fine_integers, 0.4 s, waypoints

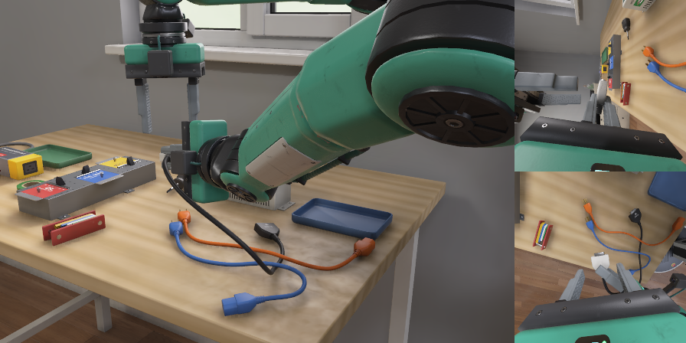R 662 -406 223, -2 4 -100, -99 10 2, 62. L 662 -386 175, 59 -79 -17, -1 21 -98, 13. Camera 572 367 392, -6 -95 -30, -100 6 0
66170,-40620,22305,-20979,23229,633,6174,66176,-38635,17543,-5471,20242,-16350,1281

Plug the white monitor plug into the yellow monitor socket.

65868,-40419,17255,-20911,23464,627,6174,66208,-38606,17551,-5390,20212,-16311,0
